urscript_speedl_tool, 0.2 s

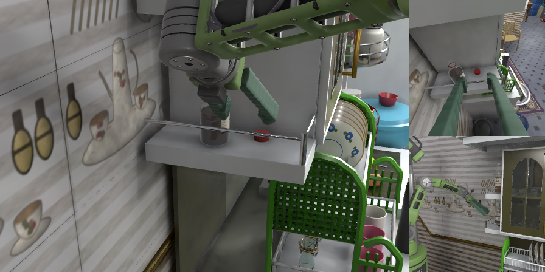R 70 315 856, 26 58 77, 95 0 -33, 61. Camera 432, 0 39 92, 100 1 0

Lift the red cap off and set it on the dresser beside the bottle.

speedl(in_tool([-0.034, 0.001, -0.102, 0.00, 0.00, 0.00]), a=5)
rq_move(109)
